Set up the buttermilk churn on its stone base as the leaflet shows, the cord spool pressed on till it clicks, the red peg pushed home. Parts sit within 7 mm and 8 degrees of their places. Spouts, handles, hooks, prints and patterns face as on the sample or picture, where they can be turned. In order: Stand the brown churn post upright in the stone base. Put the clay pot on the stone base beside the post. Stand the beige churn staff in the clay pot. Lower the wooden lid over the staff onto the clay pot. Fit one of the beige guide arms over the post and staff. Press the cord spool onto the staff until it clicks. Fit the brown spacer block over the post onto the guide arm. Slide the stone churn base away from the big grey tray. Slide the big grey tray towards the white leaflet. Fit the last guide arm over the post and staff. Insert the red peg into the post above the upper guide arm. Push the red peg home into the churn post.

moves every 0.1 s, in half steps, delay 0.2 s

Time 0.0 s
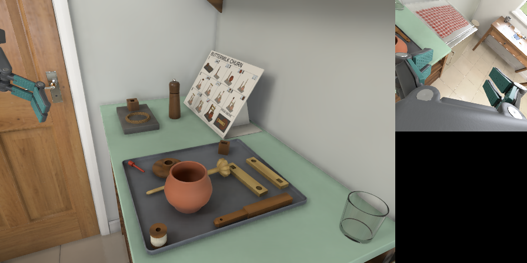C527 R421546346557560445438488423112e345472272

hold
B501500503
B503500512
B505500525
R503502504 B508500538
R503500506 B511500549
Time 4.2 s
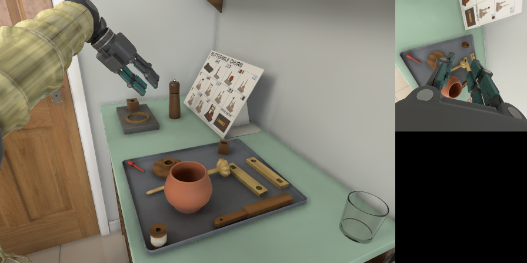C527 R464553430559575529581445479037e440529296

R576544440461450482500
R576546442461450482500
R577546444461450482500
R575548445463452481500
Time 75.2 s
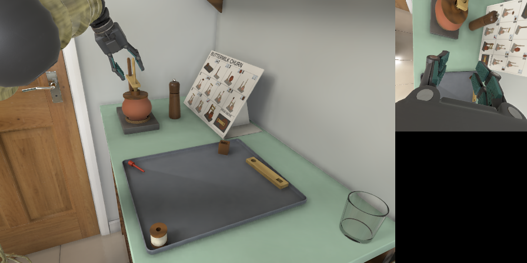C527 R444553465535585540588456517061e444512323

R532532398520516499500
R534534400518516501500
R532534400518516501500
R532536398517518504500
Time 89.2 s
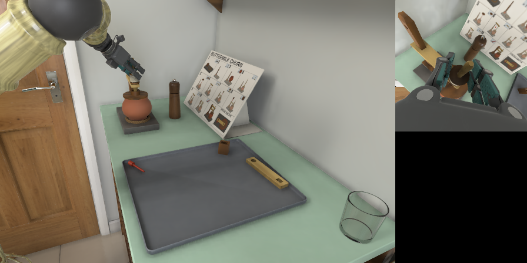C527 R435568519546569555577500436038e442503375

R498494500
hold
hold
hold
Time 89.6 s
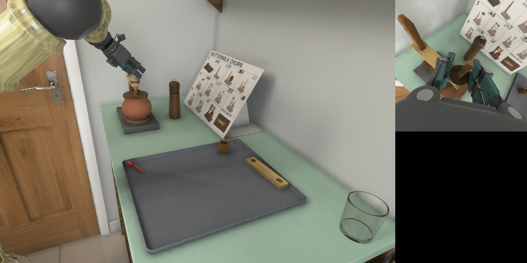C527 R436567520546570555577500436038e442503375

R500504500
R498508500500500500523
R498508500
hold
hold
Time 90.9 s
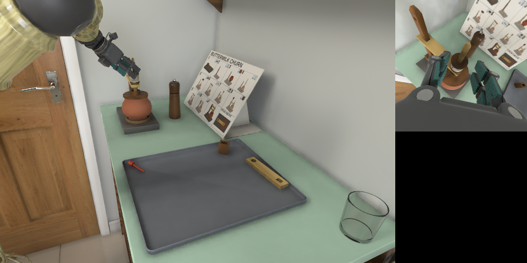C527 R430564510546569555578499437056e441501366

R562512412502490500500
R573518422500490500500
R579518430500492500500
R586522437500492500500
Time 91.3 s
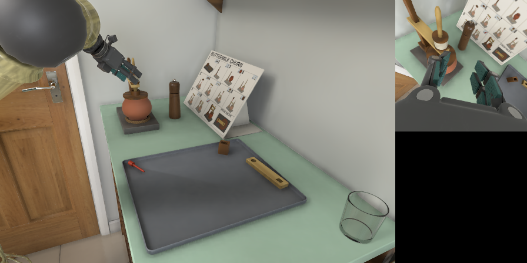C527 R438565489542569559582500443056e446510341

R589524442502490500500
R591526448502492500500e509574424
R594528452502492500500
R595530456502492498500
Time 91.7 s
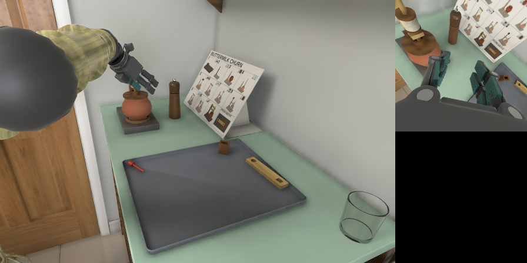C527 R456569475538568563586500449056e449524320

R593532460502492498500
R593532462502492500500
R594534464502492500500
R596540466502492498500
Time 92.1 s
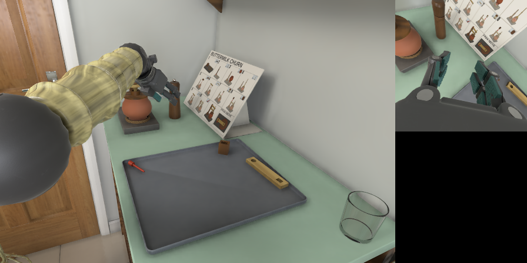C527 R477576465534567566589500454056e450537307

R594542468502492498500
R593542472502492498500
R591546474504494497500
R588552479504494497500
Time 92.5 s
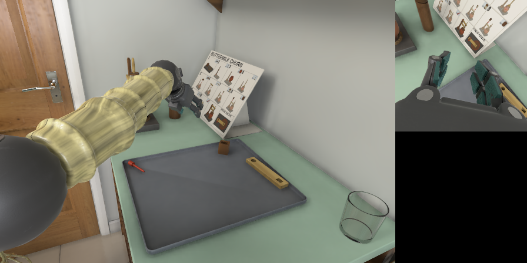C527 R498584458530566569592500460056e450546302

R584556482502492498500
R569554486502494498500
R553550492502496498500
R534538495502496498500
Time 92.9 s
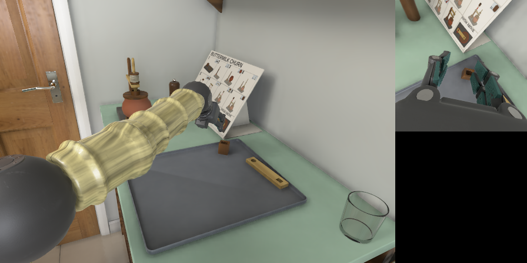C527 R517595453526564572594500466056e451552303

R518526499
R506512501
hold
hold
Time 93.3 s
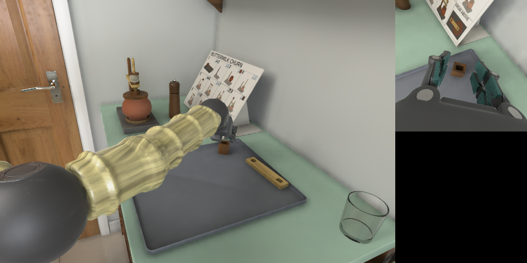C527 R526605451525563573595500468056e453555305

hold
R498498500
hold
hold
hold
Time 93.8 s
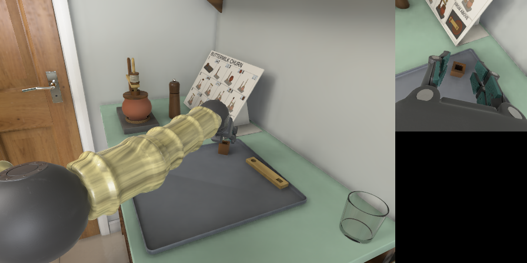C527 R526605452525563573595499468056e453555305

hold
R498498502
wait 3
R501514508
R502528516500500502500
R505538521
R507538521
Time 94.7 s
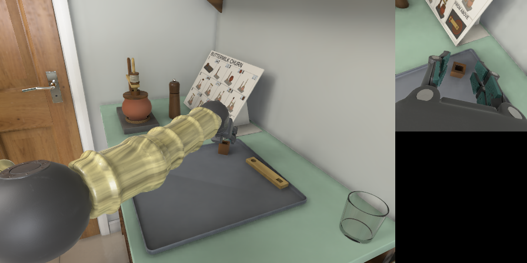C527 R527607453525563573595499468056e454555306

R505538519
R505534519
R505530518
R502522514
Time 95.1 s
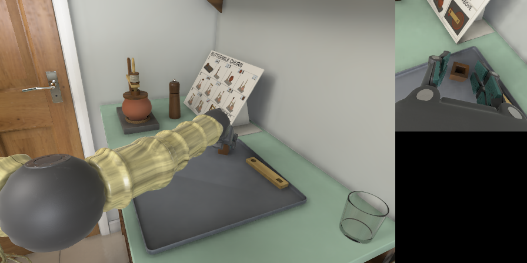C527 R528615457524563573595500468056e456556311

R499512508
hold
hold
R500498500500500500460
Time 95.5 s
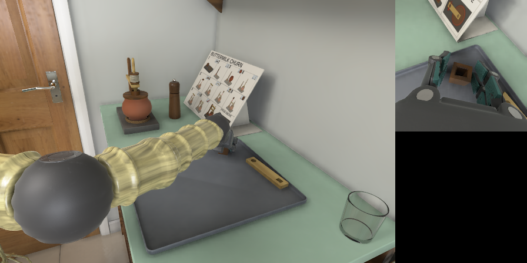C527 R529619460524563573595500468057e457557315

R500498500500500500460
R498498500500500500460
R498498500500500498460
R498498500500500498490
R498498500500500500490
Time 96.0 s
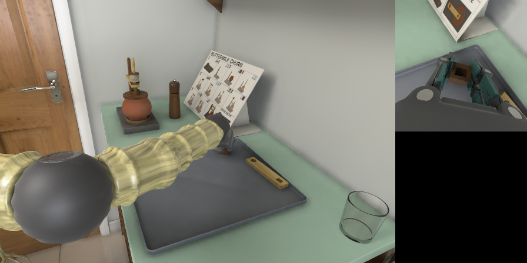C527 R529619460524563573595500468036e457557314

R498498500500500500490
R498486500
R498472500
R498462500
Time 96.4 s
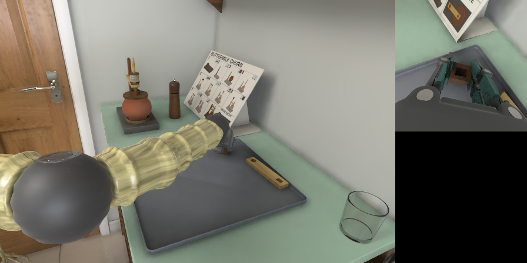C527 R529619459525563573595500468035e457557314

R498458502
R498466502
R498476502
R498488500
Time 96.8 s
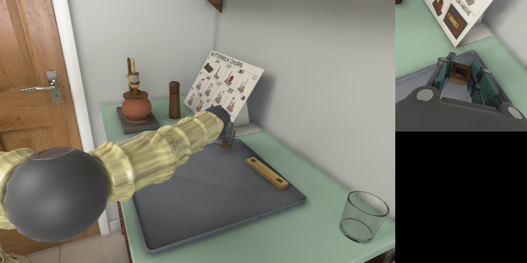C527 R529611459525563573595500468035e457555313

hold
hold
hold
hold
R486486504498502500500
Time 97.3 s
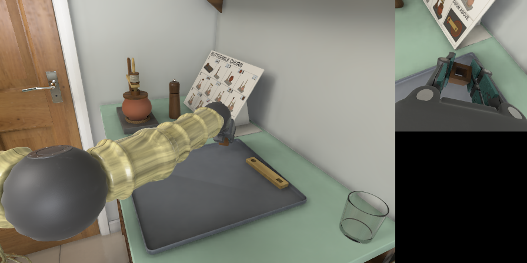C527 R529609459525563573595500468035e456554313

R473470508498506502500
R454450517498510502500
R441438525498512500500e490458499
R432430534496512501500e491454509
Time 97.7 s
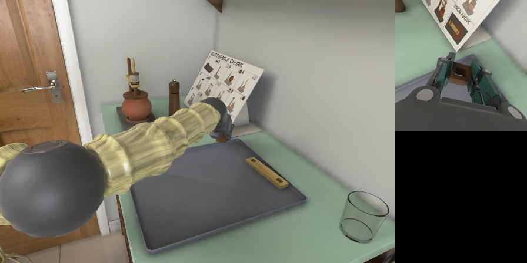C527 R527606460526564573594500466035e456552313

R429432541496514501500
R430434547498516500500
R429436551498516502500
R429438555498514502500
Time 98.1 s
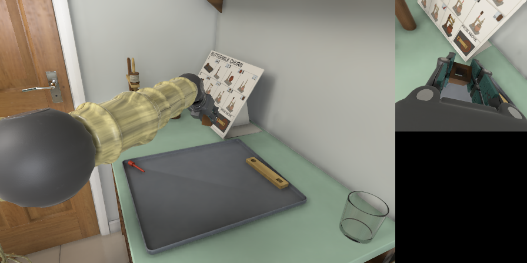C527 R511591468533565568590500456035e454542314

R430442557498514500500
R430444559498516500500
R430444559498516500500e491442562
R430446561498516500500e490444566
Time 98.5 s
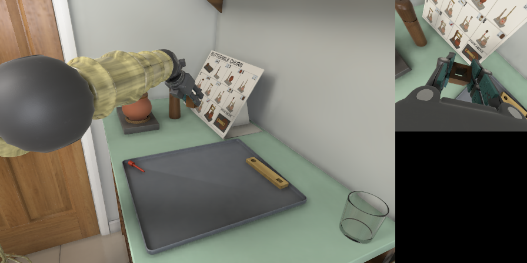C527 R496578479540566563584500446035e452529323

R430448563500516500500
R433450565500516500500
R431452565500516500500
R429454567500516500500
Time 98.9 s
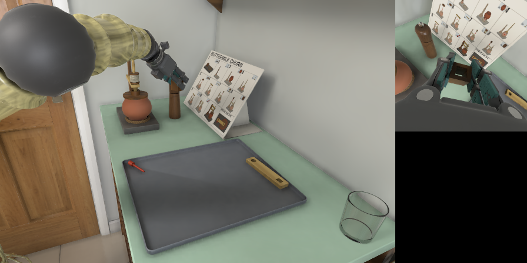C527 R481567492547567558577500436035e450516338

R431456569500516500500
R431458569500518498500
R429460569500518498500
R428460571500516498500
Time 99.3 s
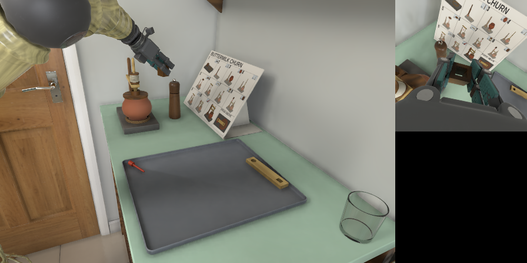C527 R466557507554567551569500427035e444504356

R428464571500516498500
R430468571502518498500
R430472573502518498500
R428476573502518498500
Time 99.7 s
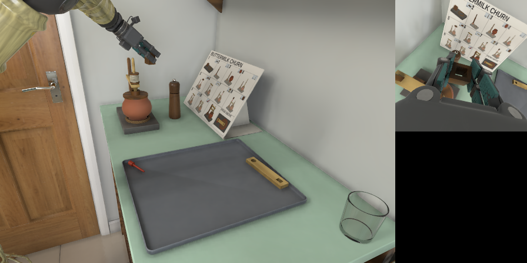C527 R451549522561566544559499419035e434493376

R428482571502518498500
R433490565501516496500
R443496555501512496500
R457500541502510498500
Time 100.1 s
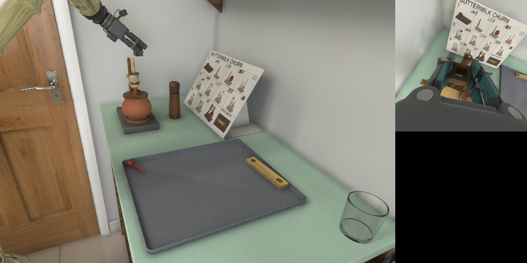C527 R436545537567565536547500412035e421486398

R472502526502506500500
R484504516502504500500
R491504507
R494502503
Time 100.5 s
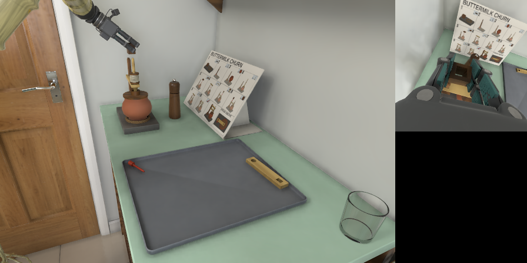C527 R427545545570564532541500409035e412485411

hold
hold
hold
hold
hold
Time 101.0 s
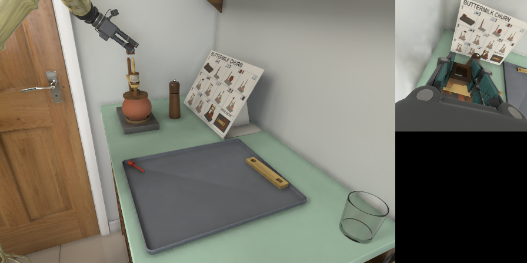C527 R426546546571563532541500409035e411485412

hold
R502500500
hold
R500500498
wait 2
R487506508500504500500
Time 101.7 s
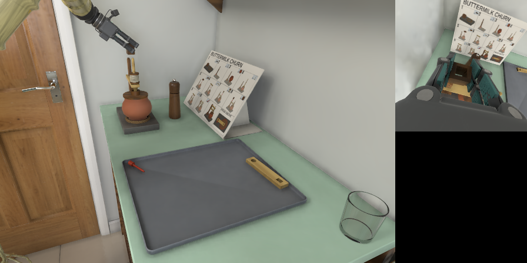C527 R427546546571563532541500409035e411486412

R478514515
R480522515500504500500
R491524505
R498524498
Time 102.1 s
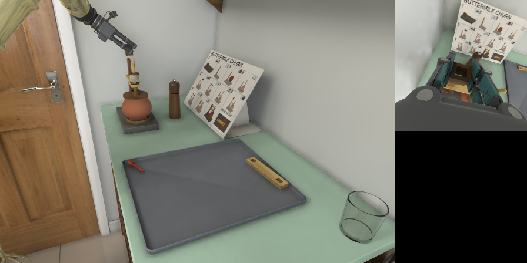C527 R424548548571563530539500408035e409486415

R500524498
R498534500
R498546502
R500556502e516522514
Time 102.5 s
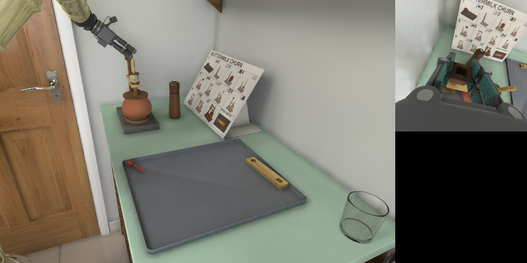C527 R423553548571564530538500408035e409487417

R502562500e516524516
R500556500
R498544500
R498528500
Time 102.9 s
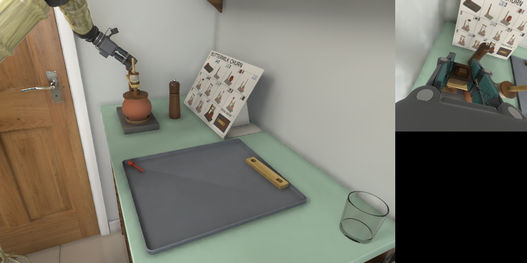C527 R424566548571564530538500408035e412491420

R500516498
R500508498500500502500
hold
hold
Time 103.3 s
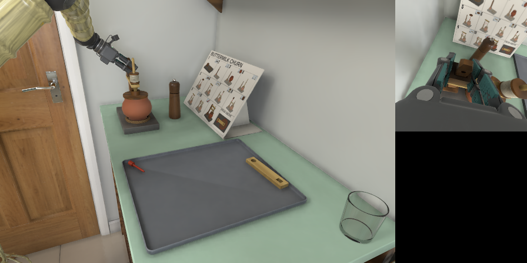C527 R423571548571564530538500408035e413493422

hold
hold
R500500500500500500523
hold
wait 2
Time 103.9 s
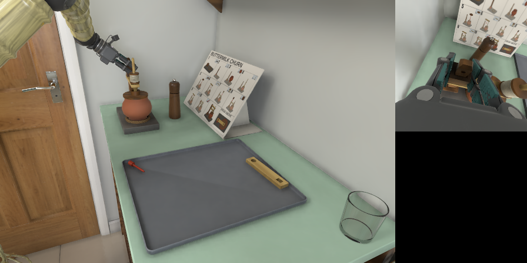C527 R423571548571564530538501408040e413494422

R490496498
R476490491
R462482475498500500481
R453478456498502502500
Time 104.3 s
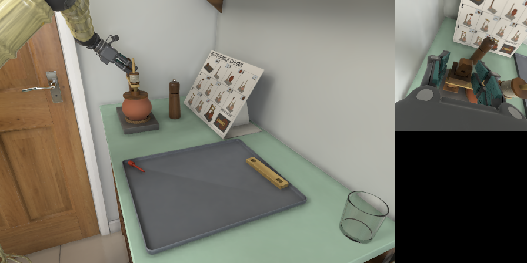C527 R423571548571564530538501408059e413493422

R458484433495504507500
R470494409492504513500
R490500390488506518500
R505502382487508520500
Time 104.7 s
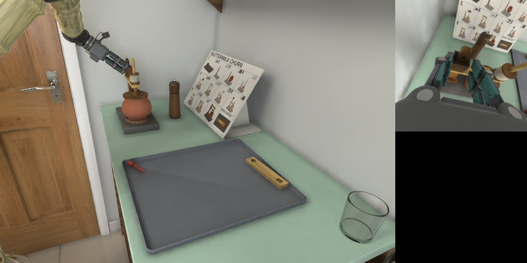C527 R414568540570566528538500407041e411488416

R522508386483510523500
R533514392481510525500
R547520396480512527500
R560526400480514527500
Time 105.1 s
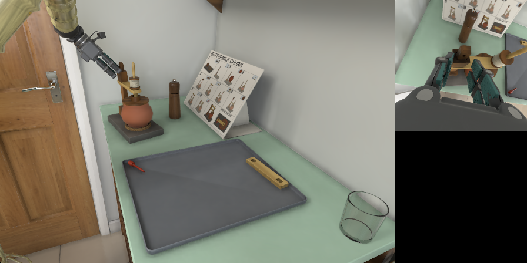C527 R413567517561577520535497406041e420486399

R573534404482520529500
R582544411484526531500e557548435
R593552418484530529500e556554443
R601562420482532529500
